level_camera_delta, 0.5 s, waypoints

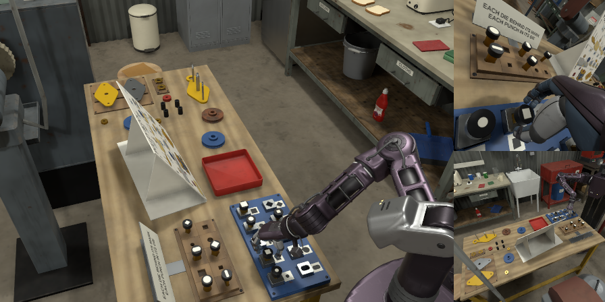R 118 963 704, 0 100 0, -90 0 44, 38, tips 12 14 105, 20 64 106, 6 64 105, -9 34 52, -18 33 48. Base. Camera 1843, 0 65 76, 100 -1 0

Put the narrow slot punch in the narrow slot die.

R455465473500500500499t500500500i500500500m500500501r500500503l501500502 B500500500
